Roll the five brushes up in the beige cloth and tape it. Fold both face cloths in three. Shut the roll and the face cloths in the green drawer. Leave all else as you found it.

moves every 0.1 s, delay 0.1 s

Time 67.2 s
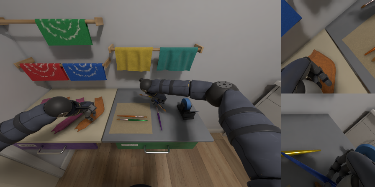C539 R529619369501600500588499547001t518534606i519556608m506545565r490542557l478541552e573552315 L433609334500600500499500400007t515469624i515437626m506457574r490460566l479461559e369577261 E500539

R483500490500483501500
R483500490500483500500
R483500490500483500500
R483501490500483500500
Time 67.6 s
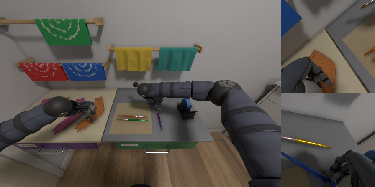C539 R521619364500600500573500568001t518534606i519556608m506545565r490542557l478541552e574551315 L433609334500600500499500400007t515469624i515437626m506457574r490460566l479461559e369577261 E500539

R483501490500483500500
R483501490499483501500
R483501490500483501500
R483501490500483500500
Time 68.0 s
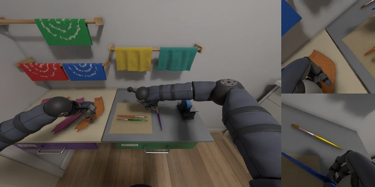C539 R514620360500600500553500585001t518534606i519556608m506545565r490542557l478541552e575550314 L433609334500600500499500400007t515469624i515437626m506457574r490460566l479461559e369577261 E500539

R483501490500483500500
R483500490500483500500
R483500490500483500500
R483501490500483501500
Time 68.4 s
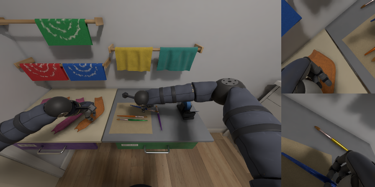C539 R506620356501600500530500595001t518534606i519556608m506545565r490542557l478541552e575549314 L433609334500600500499500400007t515469624i515437626m506457574r490460566l479461559e369577261 E500539

R484501491500484501500
R486501492500486500500
R489500493500489500500
R493500496500493500500
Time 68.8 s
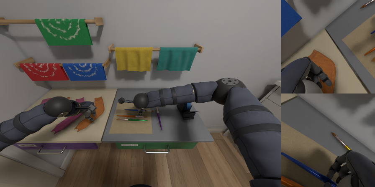C539 R500621352500600500509500600001t518534606i519556608m506545565r490542557l478541552e575549314 L433609334500600500499500400007t515469624i515437626m506457574r490460566l479461559e369577261 E500539

R497500498500496500500
hold
hold
hold
R498500499500501500500
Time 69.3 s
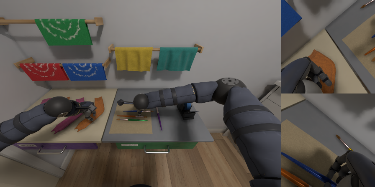C539 R499621352500600500505500600001t518534606i519556608m506545565r490542557l478541552e575549314 L433609334500600500499500400007t515469624i515437626m506457574r490460566l479461559e369577261 E500539

R495501496
R491502493500501500500
R489502491500502500500
R487503490500502500500
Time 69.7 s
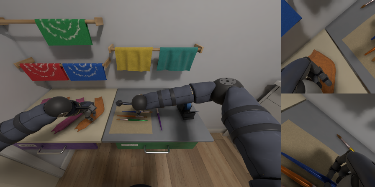C539 R496621350500600500507500600001t518534606i519556608m506545565r490542557l478541552e571549315 L433609334500600500499500400007t515469624i515437626m506457574r490460566l479461559e369577261 E500539

R486503489500502500500
R487503490500502500500
R490503492
R493505495
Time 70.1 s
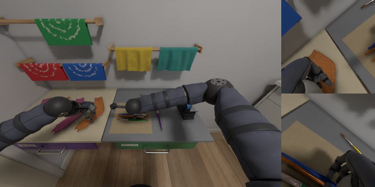C539 R491623346500600500510500599001t518534606i519556608m506545565r490542557l478541552e565551316 L433609334500600500499500400007t515469624i515437626m506457574r490460566l479461559e369577261 E500539

R497505497
R499506498
R499505499
R499504500
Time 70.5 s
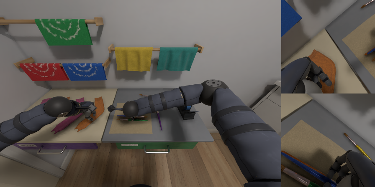C539 R489625344500600500510500599001t518534606i519556608m506545565r490542557l478541552e564552316 L433609334500600500499500400007t515469624i515437626m506457574r490460566l479461559e369577261 E500539

R500502500
R500501499
hold
R500500500
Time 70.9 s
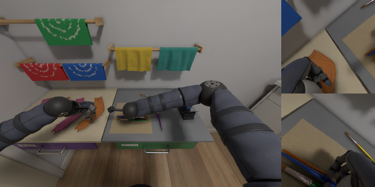C539 R489626344500600500510500599001t518534606i519556608m506545565r490542557l478541552e564553316 L433609334500600500499500400007t515469624i515437626m506457574r490460566l479461559e369577261 E500539

hold
Rt501503499i500497499
Rt500501500i500499500
Rt500499500i500501500
Rt500498500i500502500
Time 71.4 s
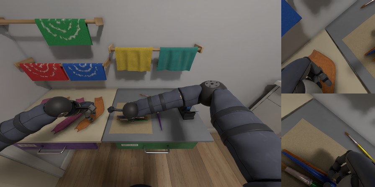C539 R489626344500600500510500599002t518534606i519557608m506545565r490542557l478541552e564553316 L433609334500600500499500400007t515469624i515437626m506457574r490460566l479461559e369577261 E500539

Rt500496501i500503499
Rt500495501i500504500
Rt500497500i499506500m500499504r500499504l500499503
Rm500499507
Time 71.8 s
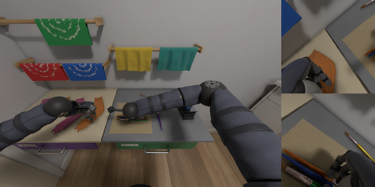C539 R489626344500600500510500599009t518529607i519561608m506545565r490542557l478541552e564553316 L433609334500600500499500400007t515469624i515437626m506457574r490460566l479461559e369577261 E500539

Rm500499507
Rm500500505r500500502l500500502
Rm500500503r500500502
Rr500500502l501500502
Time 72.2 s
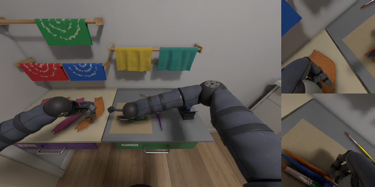C539 R489626344500600500510500599010t518529606i518565608m506543573r490541562l478540556e564553316 L433609334500600500499500400007t515469624i515437626m506457574r490460566l479461559e369577261 E500539

Rr500500502
Rr500500502l500500502
Rr500500502l500500502
Rt500498500i500502500
R500498500r500499501
R501495500l501499501
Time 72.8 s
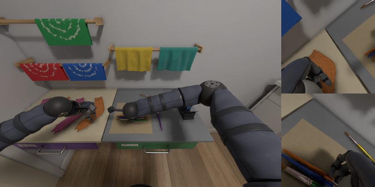C539 R489626344500600500510500599012t518528606i518566608m506543574r490541565l478540559e564553316 L433609334500600500499500400007t515469624i515437626m506457574r490460566l479461559e369577261 E500539

R501491502500501500500
R502488504
R506489511500502500500
R511491517500502500500
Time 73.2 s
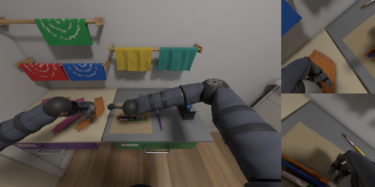C539 R490621347500600500512500599013t518527606i518567608m506543574r490540566l479539560e565550316 L433609334500600500499500400007t515469624i515437626m506457574r490460566l479461559e369577262 E500539

R515494524500503500500
R518496529500504500500
R519496531500505500500
R519496531500505500500
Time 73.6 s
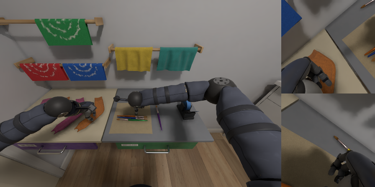C539 R498619358501600500518500598013t518527606i518567608m506543574r490540566l479539560e569549315 L433609334500600500499500400007t515469624i515437626m506457574r490460566l479461559e369577261 E500539

R519497531500504501500
R519497530501504500500
R518499529501504500500
R517500527500504500500
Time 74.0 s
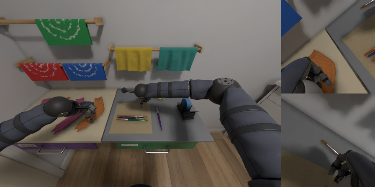C539 R506618372500600500524500597013t518527606i518567608m506543574r490540566l479539560e572550315 L433609334500600500499500400007t515469624i515437626m506457574r490460566l479461559e369577261 E500539

R516503525500503500500
R515504523501503500500
R514505522501503500500
R514505523500502500500
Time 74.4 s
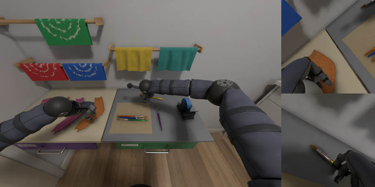C539 R513620382500600500528500596013t518527606i518567608m506543574r490540566l479539560e572552315 L433609334500600500499500400007t515469624i515437626m506457574r490460566l479461559e369577261 E500539

R514505523500502500500
R514505522501503500500
R513505521501503500500
R513505519500502500500
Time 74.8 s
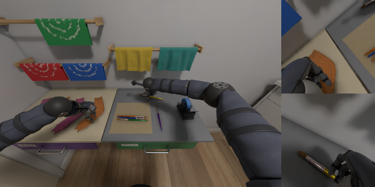C539 R519622392500600500532500595013t518527606i518567608m506543574r490540566l479539560e570555316 L433609334500600500499500400007t515469624i515437626m506457574r490460566l479461559e369577261 E500539

R509503515500501500500
R506502510501501500500
R503501505
hold
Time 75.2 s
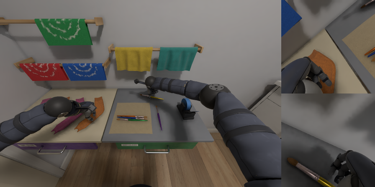C539 R522623397500600500533500594013t518527606i518567608m506543574r490540566l479539560e568556316 L433609334500600500499500400007t515469624i515437626m506457574r490460566l479461559e369577261 E500539

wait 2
R501501499
R501503499
R501505499
R501507499
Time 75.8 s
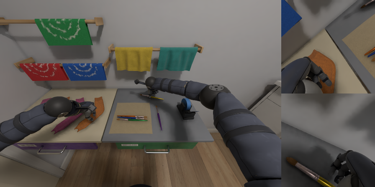C539 R522624396500600500533500594013t518527606i518567608m506543574r490540566l479539560e569557316 L433609334500600500499500400007t515469624i515437626m506457574r490460566l479461559e369577262 E500539

R501507499
R501507500
R501507500
R500507500
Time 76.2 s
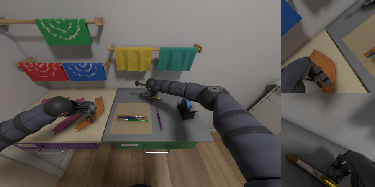C539 R522628396500600500533500594013t518527606i518567608m506543574r490540566l479539560e569558316 L433609334500600500499500400007t515469624i515437626m506457574r490460566l479461559e369577261 E500539

R499505500
R500504499
R500502499
hold
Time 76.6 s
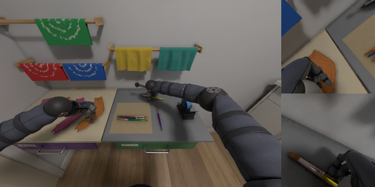C539 R522629396500600500533500594013t518527606i518567608m506543574r490540566l479539560e568559316 L433609334500600500499500400007t515469624i515437626m506457574r490460566l479461559e369577262 E500539

hold
Rt500505500i500495500
hold
hold
Rt500502500i501495500
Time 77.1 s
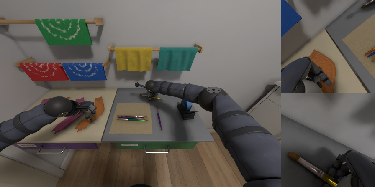C539 R522629396500600500533500594007t518531606i518563608m506543574r490540566l479539560e568559316 L433609334500600500499500400007t515469624i515437626m506457574r490460566l479461559e369577262 E500539

hold
Rt500502500i501495500
Rt500503500i500495500
Rt500500499i500499499l500500499
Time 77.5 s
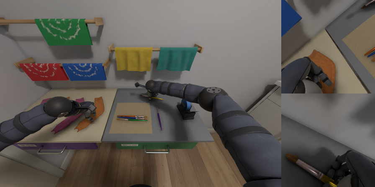C539 R522629396500600500533500594003t518533607i519558608m506543574r490540566l479539560e568559316 L433609334500600500499500400007t515469624i515437626m506457574r490460566l479461559e369577262 E500539

Rt500502498i500498498m500500497r500500497l500500497
Rl501500497
Rt500504498i500496499m500500497r500500497
Rt500503499m500500497r500500497l501501498
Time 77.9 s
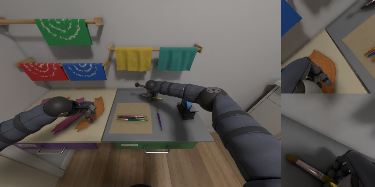C539 R522629396500600500533500594002t518534606i518558607m506543571r490540563l479539557e568559316 L433609334500600500499500400007t515469624i515437626m506457574r490460566l479461559e369577261 E500539

Rm500500497l500500498
Rm500500497r500500497l500500498
Ri501496498m500500497r500501497l500500498
R500500500
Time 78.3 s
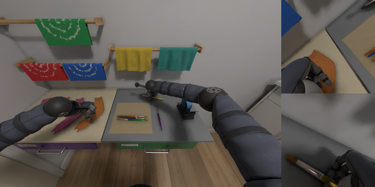C539 R522629396500600500533500594002t518534606i518558608m506544567r490540560l479539554e568559316 L433609334500600500499500400007t515469624i515437626m506457574r490460566l479461559e369577262 E500539

R500498500m500501498l500501499
R500496500
R500493500m500501499r500501499l500501499
R500492500
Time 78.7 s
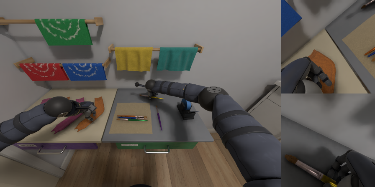C539 R522628396500600500533500594003t518534606i519558608m506545565r490541558l478540553e568559316 L433609334500600500499500400007t515469624i515437626m506457574r490460566l479461559e369577261 E500539

R500491500
R500491499
R499491497
R497490494
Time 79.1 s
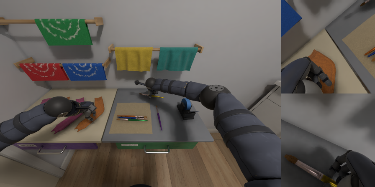C539 R522624396500600500533500594003t518534606i519558608m506545565r490542558l478541552e569556316 L433609334500600500499500400007t515469624i515437626m506457574r490460566l479461559e369577261 E500539

R495490489
R492491485
R490492482499499500500
R488494480499498500500
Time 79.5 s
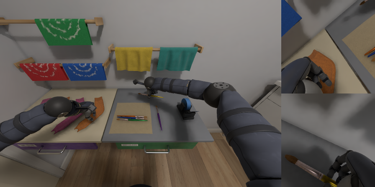C539 R518620390500600500533500595003t518534606i519558608m506545565r490542558l478541552e571553315 L433609334500600500499500400007t515469624i515437626m506457574r490460566l479461559e369577261 E500539

R486497478500497500500
R483499476500496500500
R482499476499495500500
R482499476499494500500
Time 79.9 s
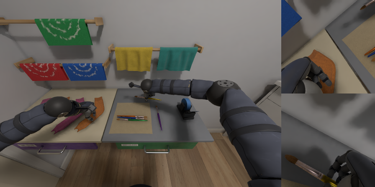C539 R512619380500600500527500596003t518534606i519558608m506545565r490542558l478541552e573551315 L433609334500600500499500400007t515469624i515437626m506457574r490460566l479461559e369577261 E500539

R482500475500494500500
R482500475500495500500
R482500475500495500500
R482500476500494500500
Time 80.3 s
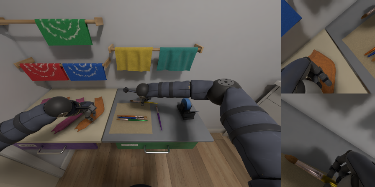C539 R504619369500600500519500598003t518534606i519558608m506545565r490542558l478541552e572550315 L433609334500600500499500400007t515469624i515437626m506457574r490460566l479461559e369577261 E500539

R482500476499494500500
R483499476499495500500
R483499477500495500500
R486500481500496500500
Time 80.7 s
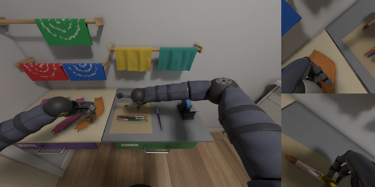C539 R496619359500600500511500599003t518534606i519558608m506545565r490542558l478541552e570549315 L433609334500600500499500400007t515469624i515437626m506457574r490460566l479461559e369577261 E500539

R490500486500497500500
R494500492499498500500
hold
hold
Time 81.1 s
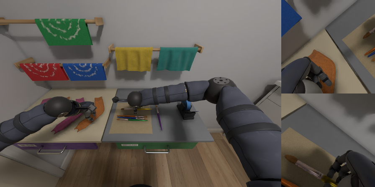C539 R493619355500600500508500600003t518534606i519558608m506545565r490542558l478541552e568549316 L433609334500600500499500400007t515469624i515437626m506457574r490460566l479461559e369577261 E500539

hold
R499500498
R496501495500501500500
R493503491501502500500
R491504488501503500500
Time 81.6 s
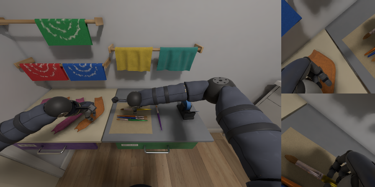C539 R492620353500600500509500600003t518534606i519558608m506545565r490542558l478541552e566549316 L433609334500600500499500400007t515469624i515437626m506457574r490460566l479461559e369577261 E500539

R490504486500503500500
R490504487500503500500
R492505490500502500500
R495505493500502500500
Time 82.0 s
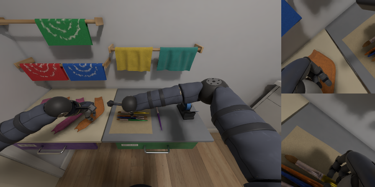C539 R488621348500600500513500599003t518534606i519558608m506545565r490542558l478541552e562551316 L433609334500600500499500400007t515469624i515437626m506457574r490460566l479461559e369577262 E500539

R497506496
R499506498
R499506499
R499505499
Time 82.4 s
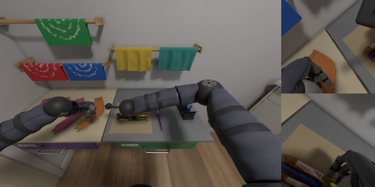C539 R486624346500600500515500599003t518534606i519558608m506545565r490542558l478541552e560552317 L433609334500600500499500400007t515469624i515437626m506457574r490460566l479461559e369577261 E500539

R500504499
R500502499
R500501499
hold
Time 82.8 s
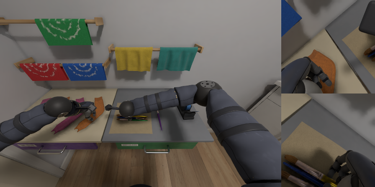C539 R486626346500600500514500599003t518534606i519558608m506545565r490542558l478541552e560553317 L433609334500600500499500400007t515469624i515437626m506457574r490460566l479461559e369577261 E500539

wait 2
Rt500501499i500498499
Rt499500500i500499500
Rt500498500i500501500
Rt500497500i500503500
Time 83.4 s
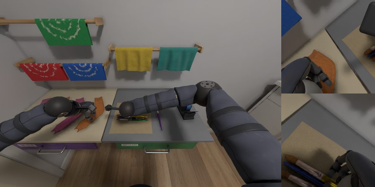C539 R486626346500600500514500599003t517533606i518558608m506545565r490542558l478541552e560553317 L433609334500600500499500400007t515469624i515437626m506457574r490460566l479461559e369577261 E500539

Rt501496500i500504499
Rt500496500i500504499
Rt500498500i499504500m500499504r500499502l500500502
Rm500500506r500499504l500500503
